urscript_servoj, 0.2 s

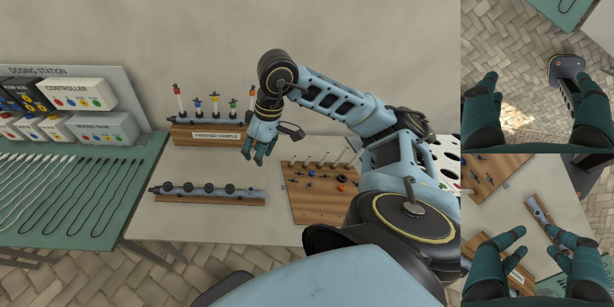R joints 73 72 -50 131 -78 110 125, 349 -260 1060, 1 1 -100, -41 91 0, 31, tips 18 -24 131, 19 23 131, -19 23 131, -19 -24 131. L joints 118 95 -95 127 -77 110 -56, 328 376 1068, 0 0 -100, 0 -100 0, 112, tips 19 66 131, 19 -66 131, -19 -66 131, -19 66 131. Torso joints 691. Base. Head -29 47. Camera 122 -39 1391, 59 -34 -73, -49 -87 0
servoj([1.2716, 1.2556, -0.8724, 2.2832, -1.3698, 1.9263, 2.1798]) # right
rq_move(185) # right
set_thumb([0.018, -0.024, 0.131]) # right
set_index([0.019, 0.023, 0.131]) # right
set_middle([-0.019, 0.023, 0.131]) # right
set_ring([-0.019, -0.024, 0.131]) # right
servoj([2.0646, 1.6574, -1.6551, 2.2112, -1.3517, 1.9197, -0.9760]) # left
rq_move(0) # left
set_thumb([0.019, 0.066, 0.131]) # left
set_index([0.019, -0.066, 0.131]) # left
set_middle([-0.019, -0.066, 0.131]) # left
set_ring([-0.019, 0.066, 0.131]) # left
set_torso([0.691])
set_base([0.000, 0.000, 0.0000])
set_head([-0.5125, 0.8179])

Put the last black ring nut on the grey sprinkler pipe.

servoj([1.2435, 1.6764, -0.8138, 2.3653, -1.2290, 1.8376, 1.8965]) # right
rq_move(186) # right
set_thumb([0.019, -0.024, 0.130]) # right
set_middle([-0.019, 0.024, 0.131]) # right
servoj([2.0651, 1.6563, -1.6545, 2.2103, -1.3520, 1.9209, -0.9760]) # left
set_base([0.000, 0.000, 0.0002])
set_head([-0.5112, 0.8179])
